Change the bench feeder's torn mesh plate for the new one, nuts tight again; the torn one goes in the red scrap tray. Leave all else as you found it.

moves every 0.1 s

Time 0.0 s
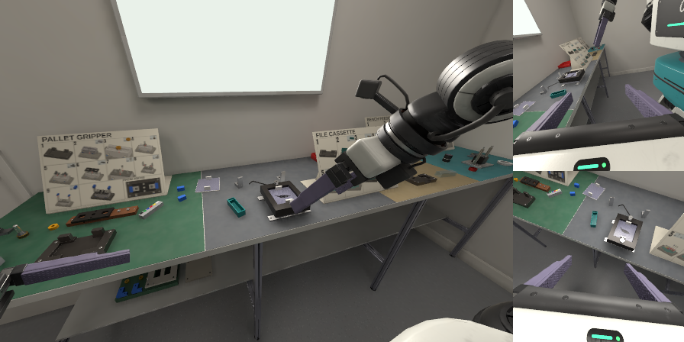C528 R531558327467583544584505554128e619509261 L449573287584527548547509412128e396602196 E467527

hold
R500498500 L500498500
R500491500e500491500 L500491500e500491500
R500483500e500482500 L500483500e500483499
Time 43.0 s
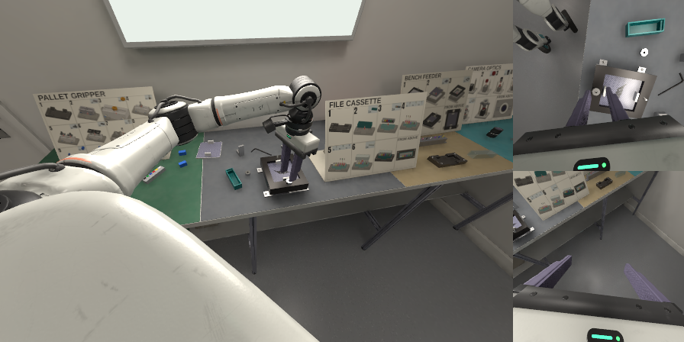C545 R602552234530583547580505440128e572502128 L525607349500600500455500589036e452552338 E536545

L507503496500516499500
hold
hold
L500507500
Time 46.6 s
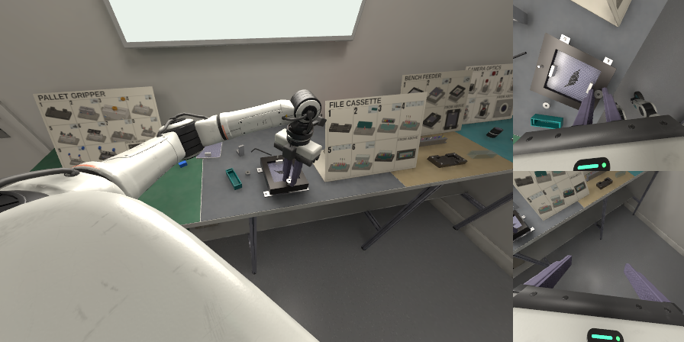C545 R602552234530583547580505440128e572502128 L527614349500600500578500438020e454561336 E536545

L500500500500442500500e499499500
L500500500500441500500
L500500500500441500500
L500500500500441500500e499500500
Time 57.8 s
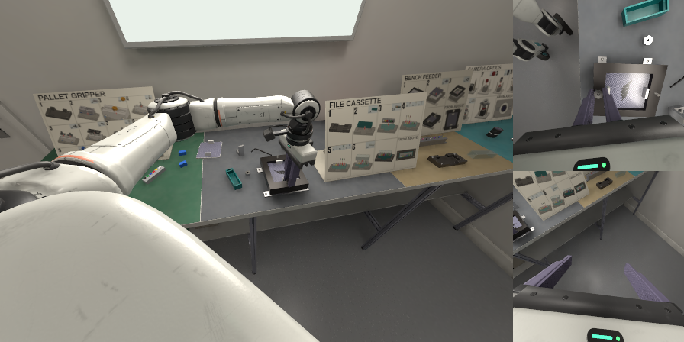C545 R602552234530583547580505440128e572502128 L527614349500600500464500593020e452549339 E536545

L500500500500457500500
L500500500500447500500
L500500500500443500500
L500500500500441500500
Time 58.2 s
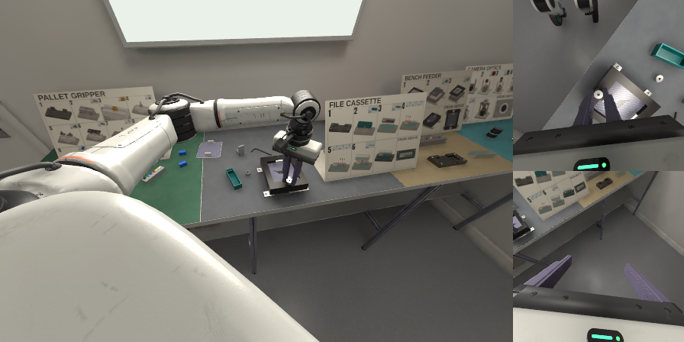C545 R602552234530583547580505440128e572502128 L527614349500600500410500544020e452550338 E536545

L500500500500441500500
L500500500500442500500
L500500500500442500500
L500500500500441500500
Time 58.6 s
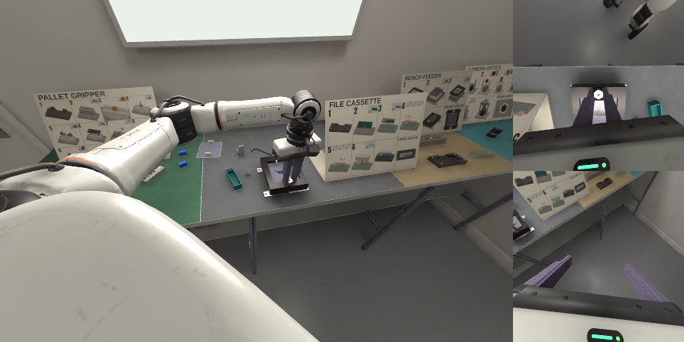C545 R602552234530583547580505440128e572502128 L527614349500600500409500458020e452552338 E536545

L500500500500441500500
L500500500500441500500
L500500500500441500500
L500500500500441499500
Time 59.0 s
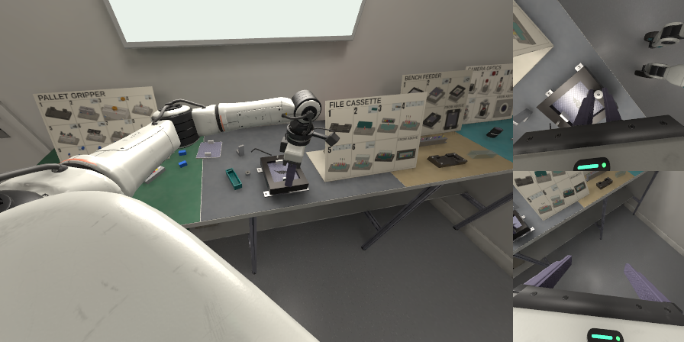C545 R602552234530583547580505440128e572502128 L527614349500600500477500403020e453554338 E536545

L500500500500442499500
L500500500500442500500
L500500500500441500500
L500500500500441500500
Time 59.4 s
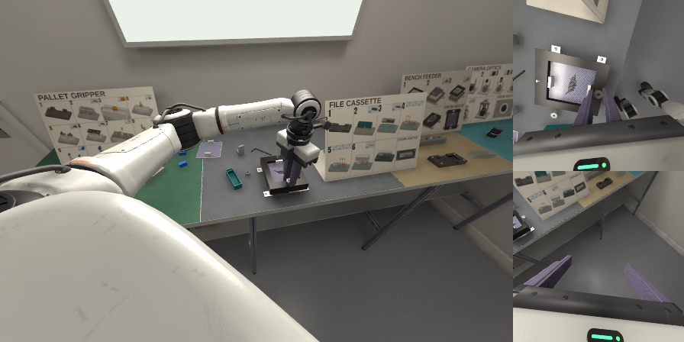C545 R602552234530583547580505440128e572502128 L527614349500600500562500421020e453556337 E536545

L500500500500441500500
L500500500500441500500
L500500500500442500500
L500500500500442500500
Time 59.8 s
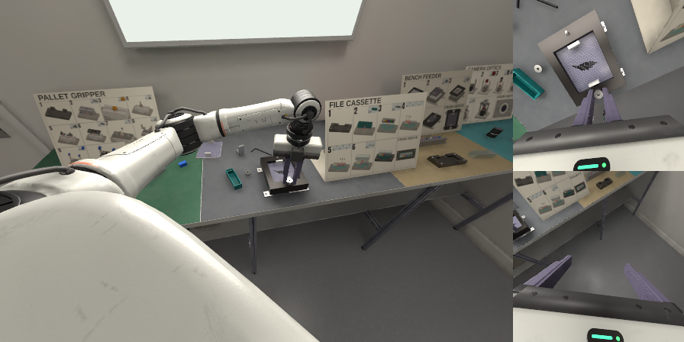C545 R602552234530583547580505440128e572502128 L527614349500600500600500499020e453558337 E536545

L500500500500441500500
L500500500500441500500
L500500500500442500500
L500500500500445500500
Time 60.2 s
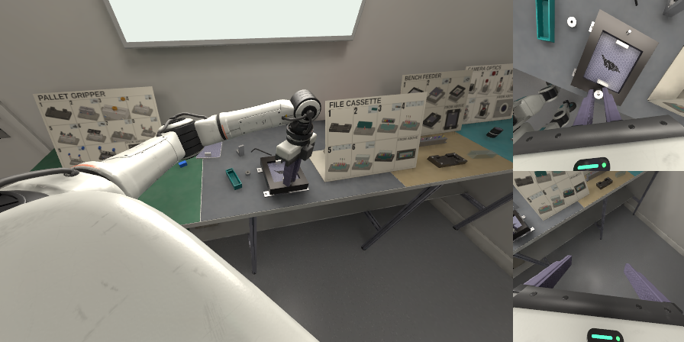C545 R602552234530583547580505440128e572502128 L527614349500600500564500577020e454561336 E536545

L500500500500452500510
L500500500500471500500
L500500500500490500500
hold
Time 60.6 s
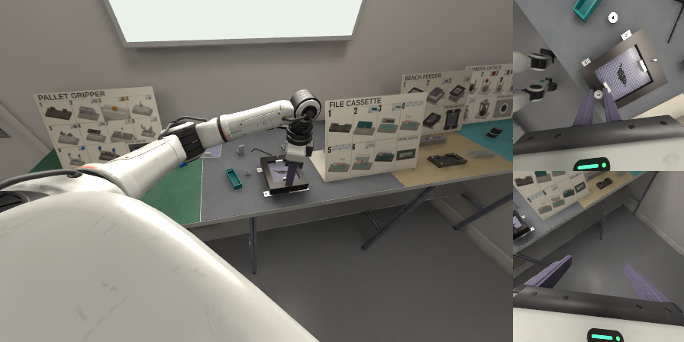C545 R602552234530583547580505440128e572502128 L527614349500600500522500597028e454563335 E536545

hold
hold
L500500500500503500500
L500500500500520500500
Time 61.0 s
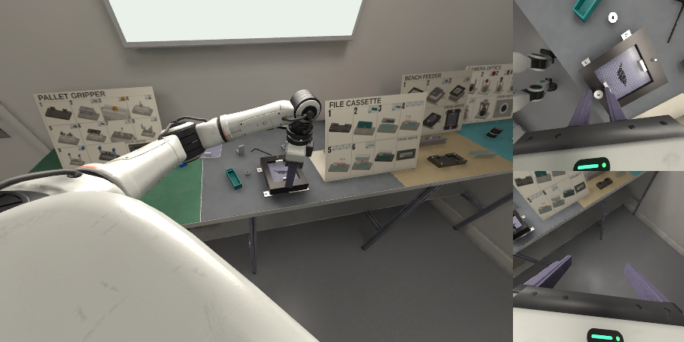C545 R602552234530583547580505440128e572502128 L527614349500600500524500597030e454563335 E536545

L500500500500539500500
L500500500500550500500
L500500500500555500500
L500500500500557500500
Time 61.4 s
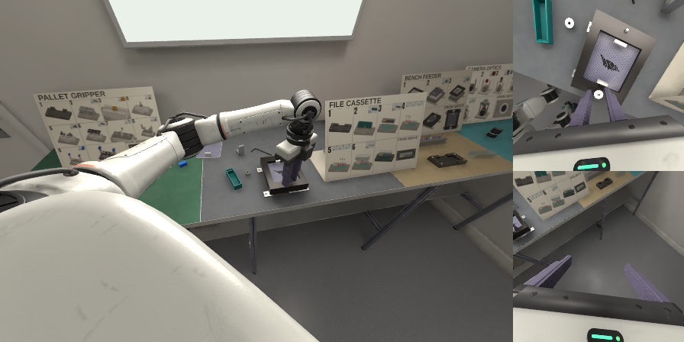C545 R602552234530583547580505440128e572502128 L527614349500600500581500558030e454560336 E536545

L500500500500557500500
L500500500500556500500
L500500500500556499500
L500500500500557500500
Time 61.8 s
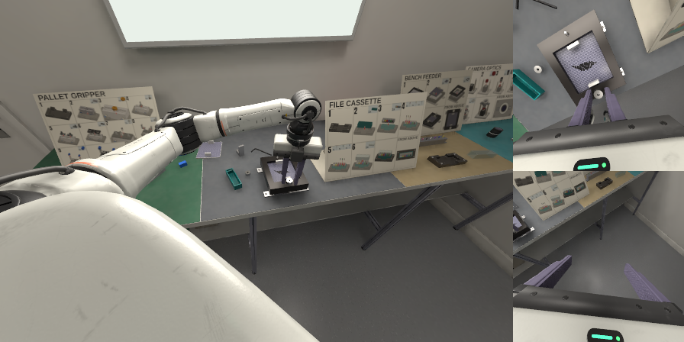C545 R602552234530583547580505440128e572502128 L527614349500600500597500476030e453557337 E536545

L500500500500557500500
L500500500500557500500
L500500500500556500500
L500500500500556500500
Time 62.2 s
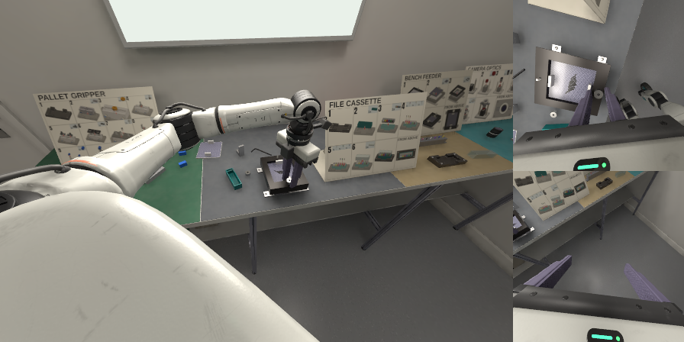C545 R602552234530583547580505440128e572502128 L527614349500600500544500410030e453555338 E536545

L500500500500557500500
L500500500500557500500
L500500500500557500500
L500500500500556500500
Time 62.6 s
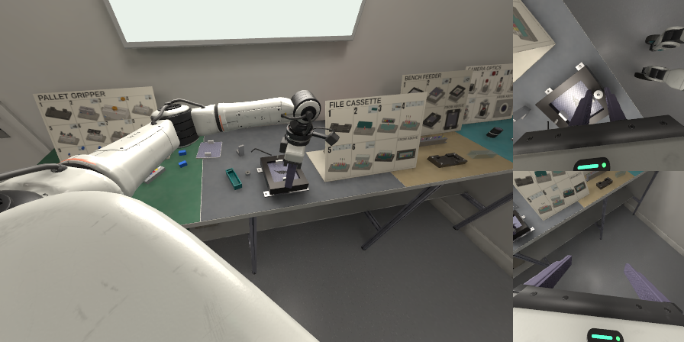C545 R602552234530583547580505440128e572502128 L527614349500600500460500408030e452553338 E536545

L500500500500556500500
L500500501500557500500
L500500500500557500500
L500500500500556501500
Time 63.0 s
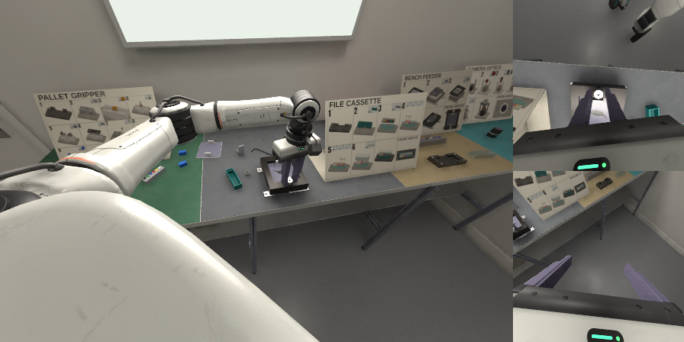C545 R602552234530583547580505440128e572502128 L527614349501600500404501471030e452551338 E536545

L500500500500556501500
L500500500500557500500
L500500500500557500500
L500500500500557500500
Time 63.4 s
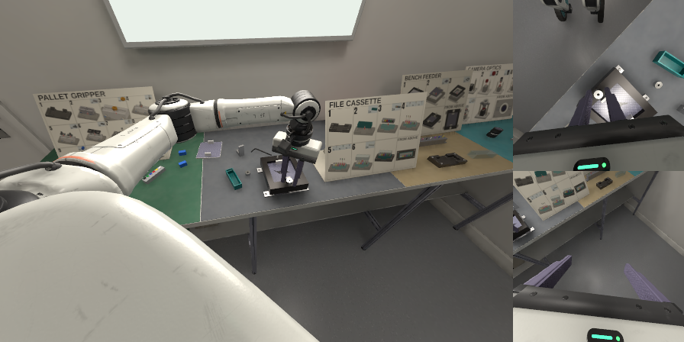C545 R602552234530583547580505440128e572502128 L527614349500600500416500554030e452550338 E536545

L500500500500554500470
L500500500500539500500
L500500500500523500500
L500500500500511500500
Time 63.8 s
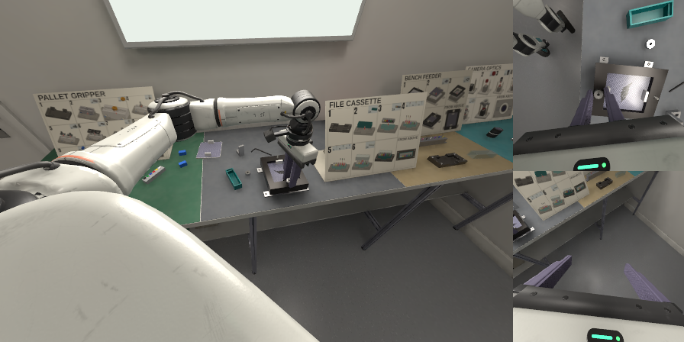C545 R602552234530583547580505440128e572502128 L527614349500600500461500592021e452549339 E536545

hold
hold
hold
hold
L500500500500479500500
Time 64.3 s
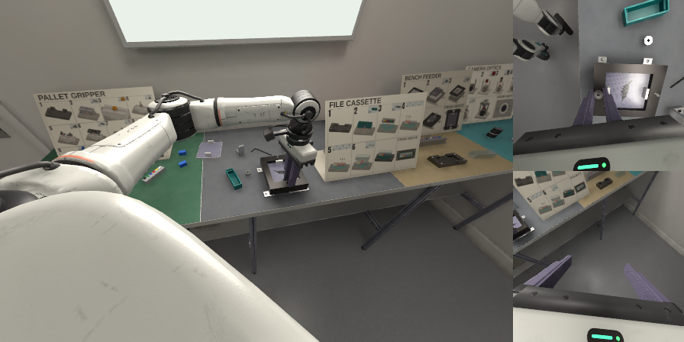C545 R602552234530583547580505440128e572502128 L527614349500600500464500593020e452549339 E536545

L500500500500457500500
L500500500500447500500
L500500500500444500500
L500500500500442500500
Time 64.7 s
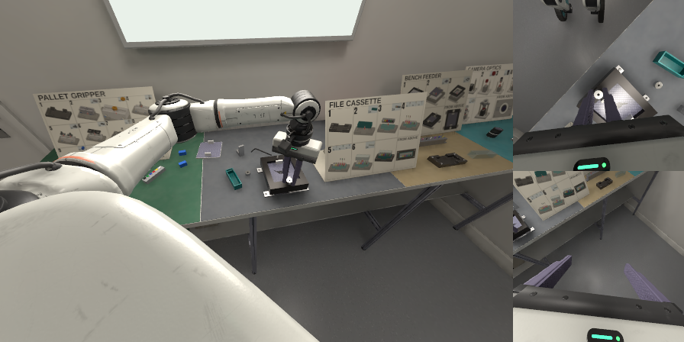C545 R602552234530583547580505440128e572502128 L527614349500600500406500534020e452550338 E536545

L500500500500441500500
L500500500500441500500
L500500500500441500500
L500500500500441500500
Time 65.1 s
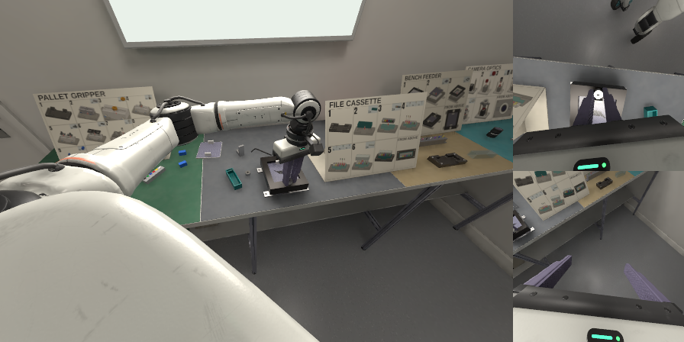C545 R602552234530583547580505440128e572502128 L527614349500600500415500447020e452552338 E536545

L500500500500441500500
L500500500500442500500
L500500500500442500500
L500500500500441500500
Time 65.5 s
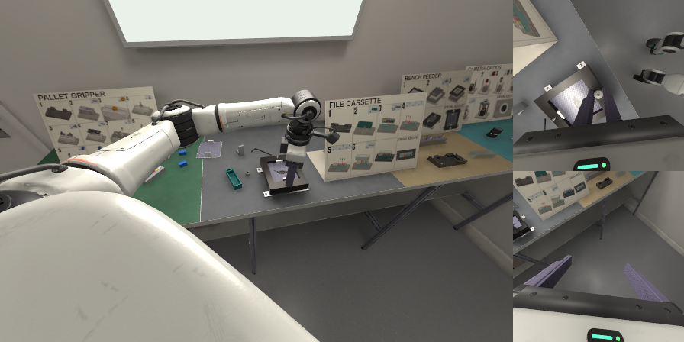C545 R602552234530583547580505440128e572502128 L527614349500600500477500403020e453554338 E536545

L500500500500441500500
L500500500500441500500
L500500500500441500500
L500500500500441499500
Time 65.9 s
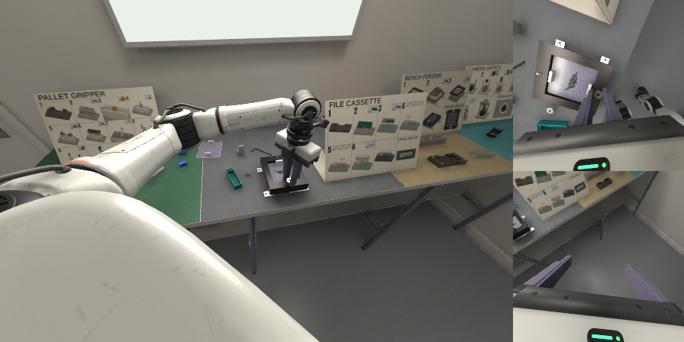C545 R602552234530583547580505440128e572502128 L527614349500600500570500429020e453556337 E536545

L500500500500442499500
L500500500500442500500
L500500500500441500500
L500500500500441500500
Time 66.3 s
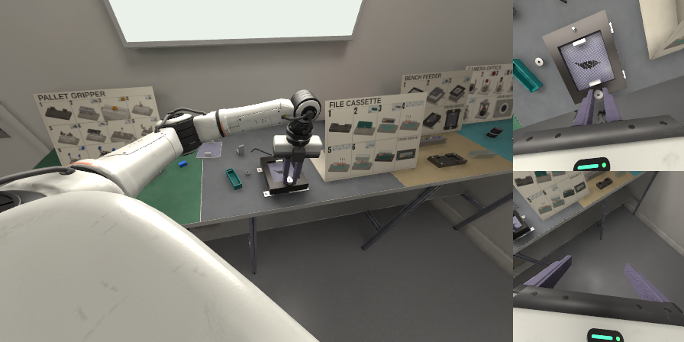C545 R602552234530583547580505440128e572502128 L527614349500600500599500510020e453558337 E536545

L500500500500441500500
L500500500500441500500
L500500500500442500500
L500500500500445500500
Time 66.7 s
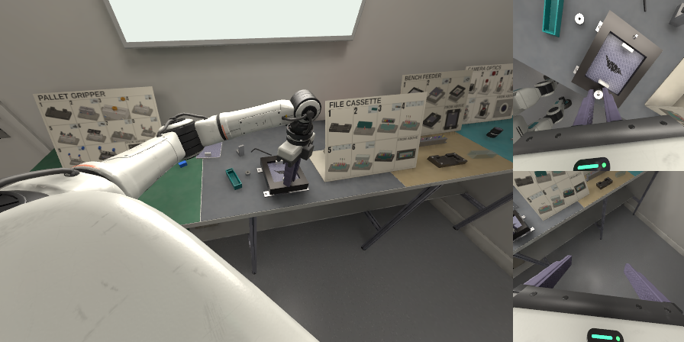C545 R602552234530583547580505440128e572502128 L527614349500600500555500583020e454561336 E536545

L500500500500452500510
L500500500500471500509
hold
hold
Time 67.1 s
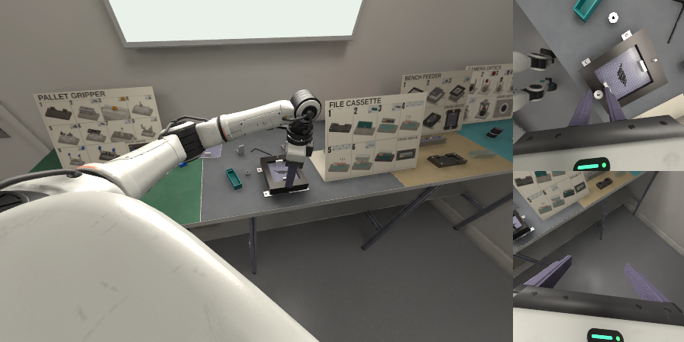C545 R602552234530583547580505440128e572502128 L527614349500600500522500597030e454562335 E536545

hold
hold
L500500500500503500500
L500500500500519500500
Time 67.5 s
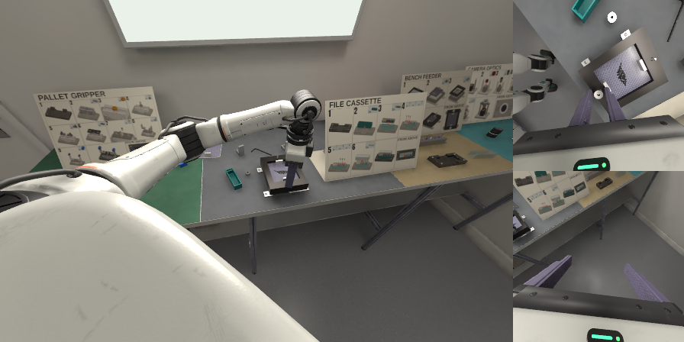C545 R602552234530583547580505440128e572502128 L527614349500600500524500597029e454562335 E536545

L500500500500538500500
L500500500500549500500
L500500500500553500500
L500500500500554500500
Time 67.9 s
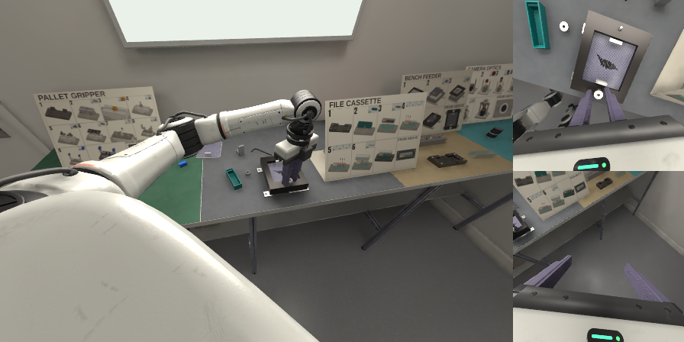C545 R602552234530583547580505440128e572502128 L527614349500600500586500551029e454560336 E536545

L500500500500555500500
L500500500500555500500
L500500500500555499500
L500500500500555500500
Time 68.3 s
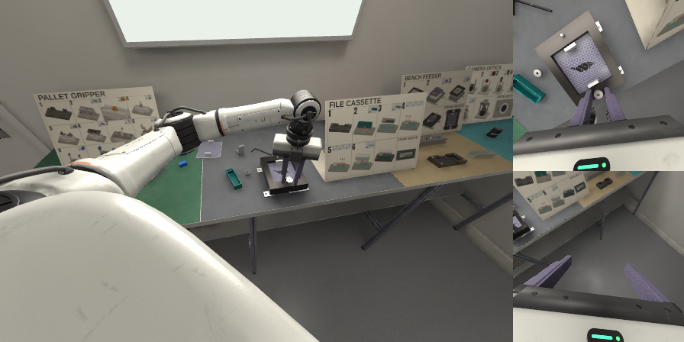C545 R602552234530583547580505440128e572502128 L527614349500600500595500470029e453557337 E536545

L500500500500555500500
L500500500500554500500
L500500500500554500500
L500500500500555500500
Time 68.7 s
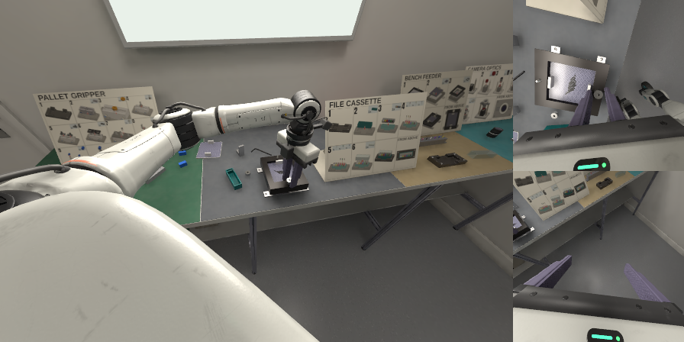C545 R602552234530583547580505440128e572502128 L527614349500600500542500409029e453555338 E536545

L500500500500555500500
L500500500500555500500
L500500500500555500500
L500500500500555500500
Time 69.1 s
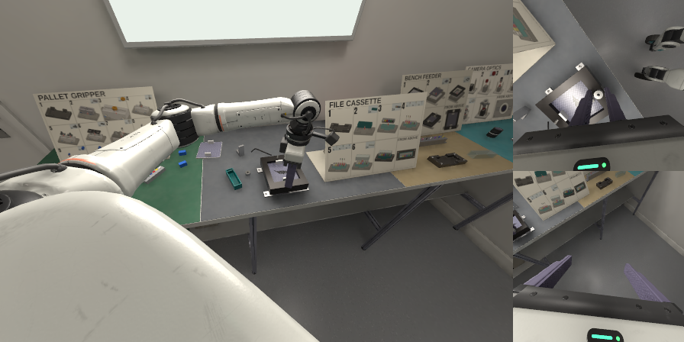C545 R602552234530583547580505440128e572502128 L527614349500600500460500408029e452553338 E536545

L500500500500552500470
L500500500500538500500
L500500500500522500500
L500500500500510500500
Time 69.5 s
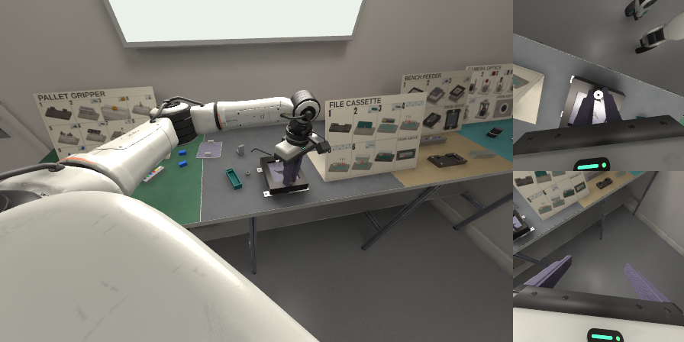C545 R602552234530583547580505440128e572502128 L527614349501600500421501438020e452552338 E536545

hold
hold
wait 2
L500500500500481500500
L500500500500462500500
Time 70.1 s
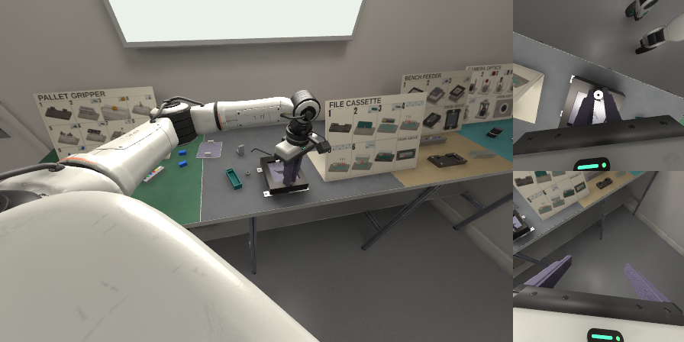C545 R602552234530583547580505440128e572502128 L527614349500600500428501430020e452552338 E536545

L500500500499452500500
L500500500499448500500
L500500500500447500500
L500500500500447500500
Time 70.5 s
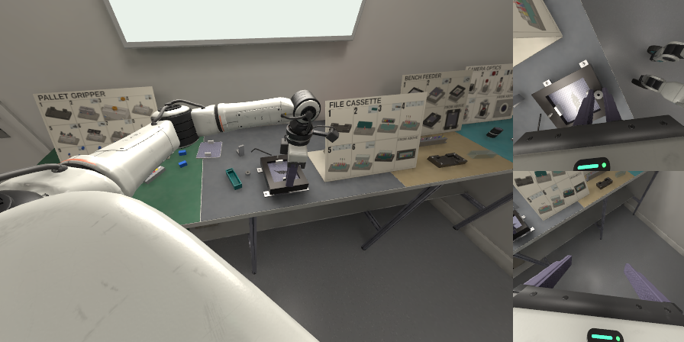C545 R602552234530583547580505440128e572502128 L527614349500600500497500400020e452554338 E536545

L500500500500447500500
L500500500500447500500
L500500500500447500500
L500500500500447500500
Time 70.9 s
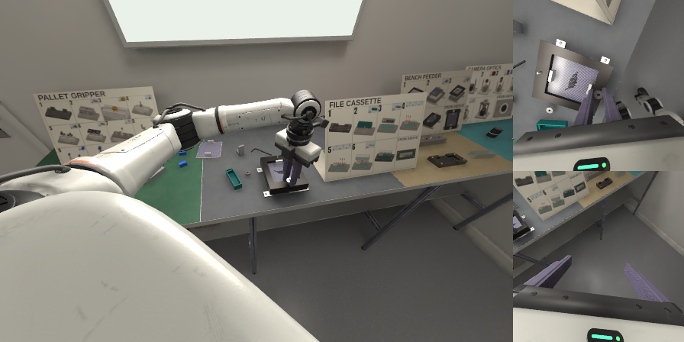C545 R602552234530583547580505440128e572502128 L527614349500600500570500429020e453556337 E536545

L500500500500447500500
L500500500500447500500
L500500500500447500500
L500500500500447500500
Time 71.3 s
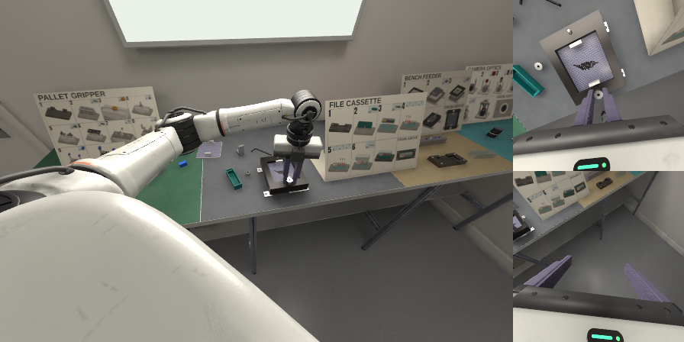C545 R602552234530583547580505440128e572502128 L527614349500600500600500502020e453558337 E536545

L500500500500447499500
L500500500500447499500
L500500500500447500500
L500500500499449501500
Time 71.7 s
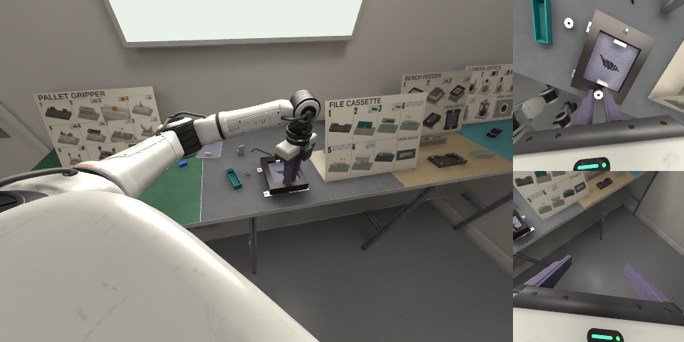C545 R602552234530583547580505440128e572502128 L527614349500600500568500574020e454560336 E536545

L500500500500458500500
L500499500500470500500
L500496500500484500500
L500491500
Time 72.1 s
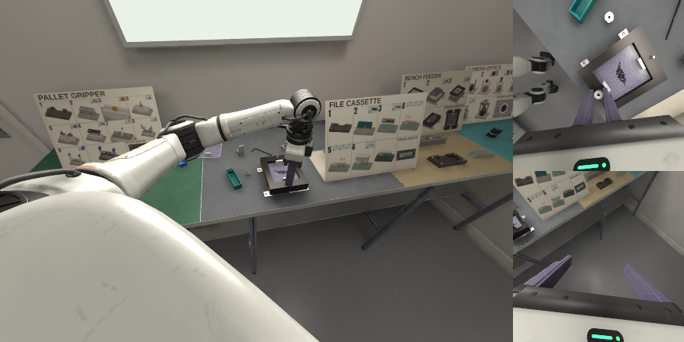C545 R602552234530583547580505440128e572502128 L527614349500600500526500596020e454562336 E536545

L500486500
L500485500500500500500
L500490500
hold
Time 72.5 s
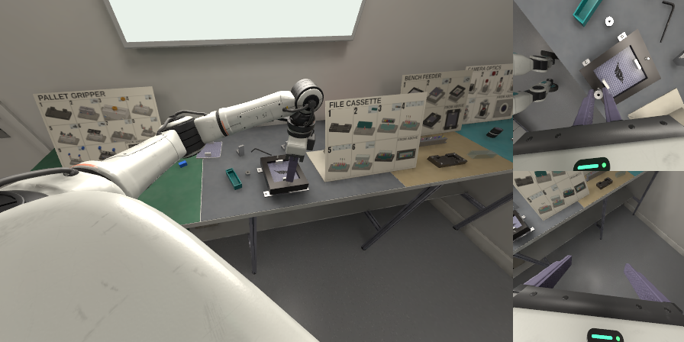C545 R602552234530583547580505440128e572502128 L527608349500600500526500597020e455559336 E536545

hold
hold
L494498502500514500500
L485495505500530500500e484486505
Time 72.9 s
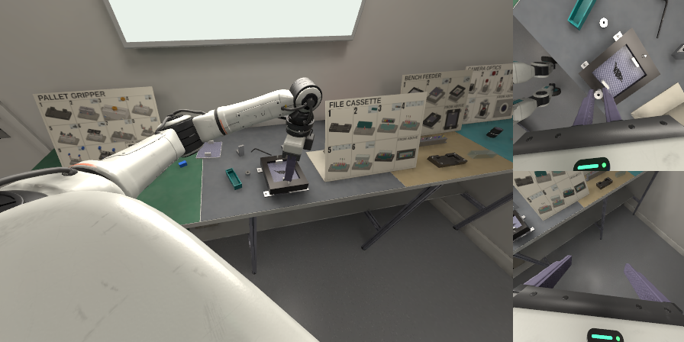C545 R602552234530583547580505440128e572502128 L525608349500600500540500592020e454559336 E536545

L473496509500542500500e471485505
L464498513500550500500e464491502
L459500515499554500500e460494499
L457501516499555501500e461494497
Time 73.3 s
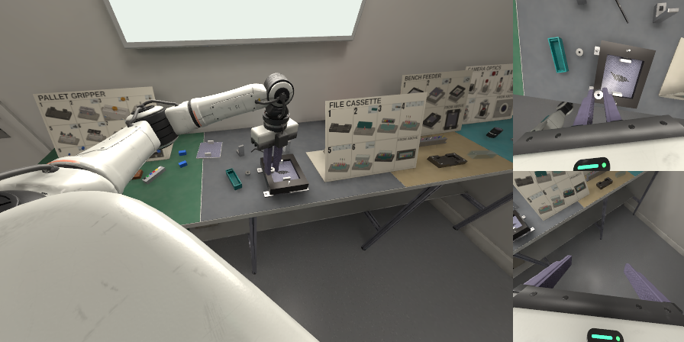C545 R602552234530583547580505441128e572502128 L509607355500600500592500538020e439554338 E536545

L459506515500555501500e463495495
L463512513500555500500
L473524509500555500500
L484535506500555500500
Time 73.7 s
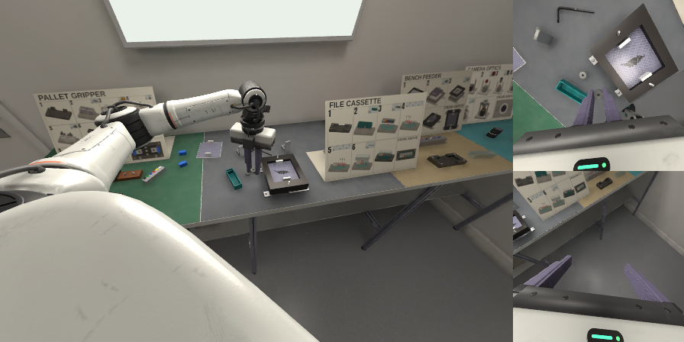C545 R602552234530583547580505441128e572502128 L495615360500600500590500457020e425553335 E536545

L493538503500554500500
L498535501500549500500
L500525500501533500500
L500516500501517500514
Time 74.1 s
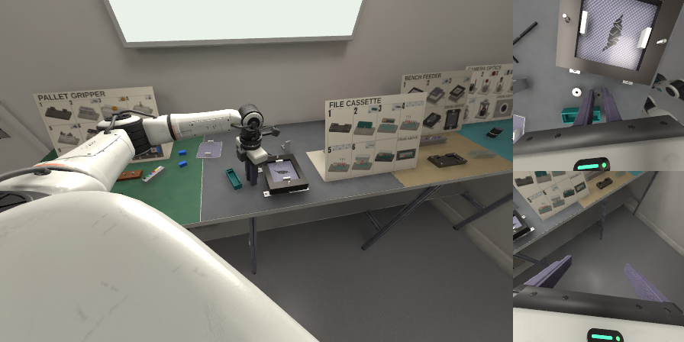C545 R602552234530583547580505440128e572502128 L494628361500600500550500413020e424557334 E536545

L500507501
hold
L500500500500500500500
hold
hold
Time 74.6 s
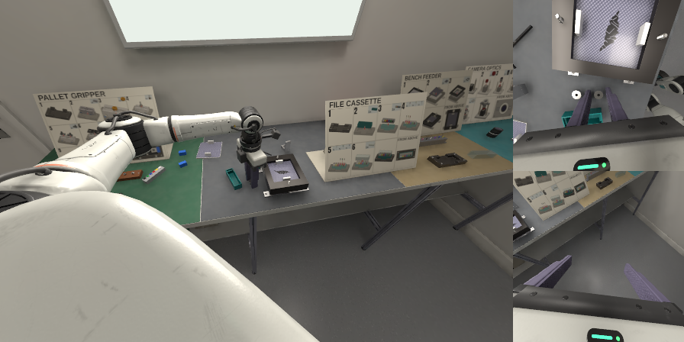C545 R602552234530583547580505440128e572502128 L494629361500600500547500412034e424558334 E536545

L500491500500492500500
L500479500500483500500
L501465500500476500500
L505456501502472500500
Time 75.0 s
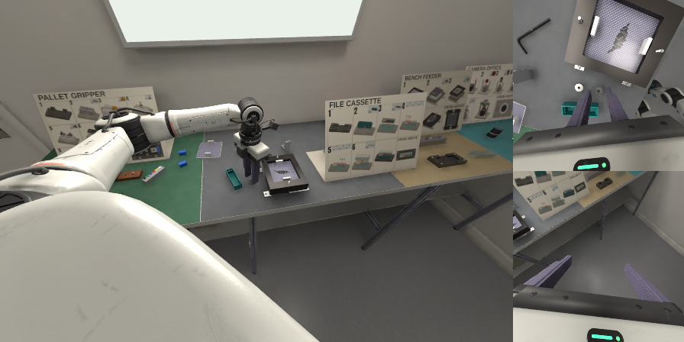C545 R602552234530583547580505440128e572502128 L494621361500600500565500424034e424555334 E536545

L518459504508471500500
L532468508515470500500
L543482511521470500500
L549493512524470498500
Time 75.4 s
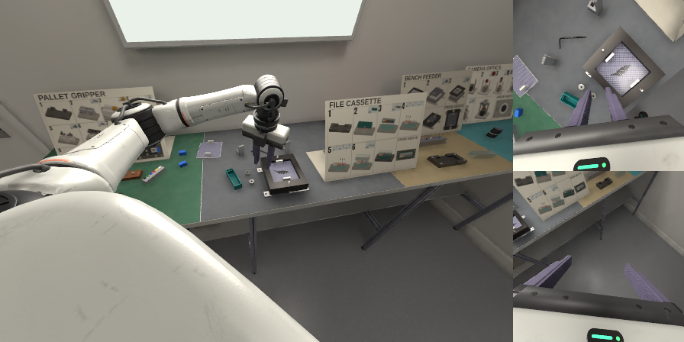C545 R602552234530583547580505440128e572502128 L506607364496598521592511462034e436553338 E536545

L551498512526471495500
L551498512526473493500e556503498
L550498512526476491500e556494495
L547499511525480491500e553487492
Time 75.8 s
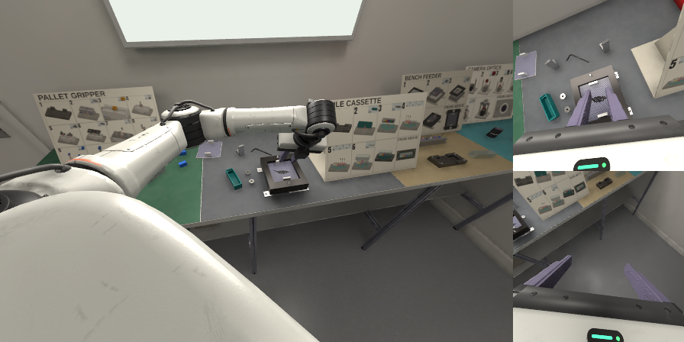C545 R602552234530583547580505440128e572502128 L529606369490584553599508507034e461553337 E536545

L532507507518488494500e538490492
L515514504509496497500e520495495
L504511503
hold
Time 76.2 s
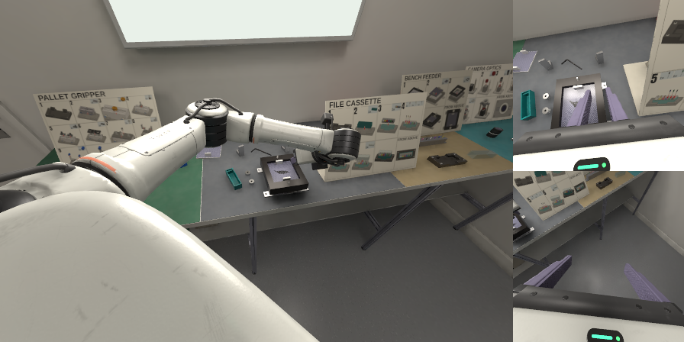C545 R602552234530583547580505440128e572502128 L538609371488574566598500519034e472550334 E536545

hold
hold
L500508499
L500516499
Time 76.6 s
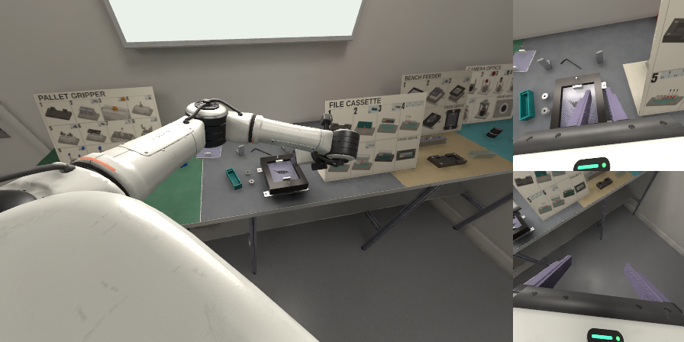C545 R602552234530583547580505440128e572502128 L538610371488574566598500518034e472551334 E536545

L500519500
L500515501
L500509500
L500503499
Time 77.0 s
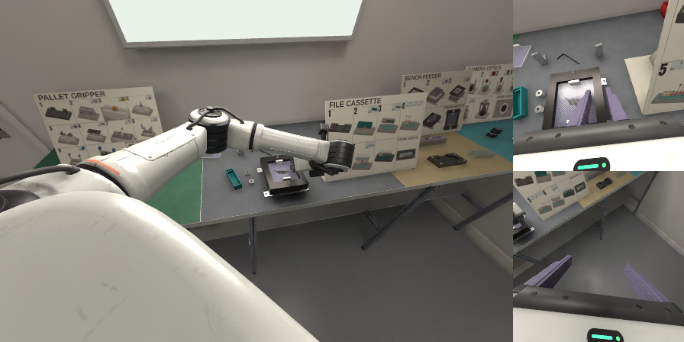C545 R602552234530583547580505440128e572502128 L538617371488574566598500518034e472554334 E536545

hold
L500500500500500500466
hold
hold
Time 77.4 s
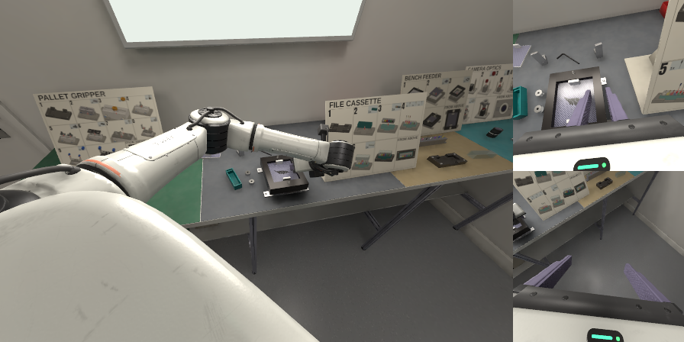C545 R602552234530583547580505440128e572502128 L538617371488574566598500518034e472554334 E536545

hold
hold
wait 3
L500493500
L500486500
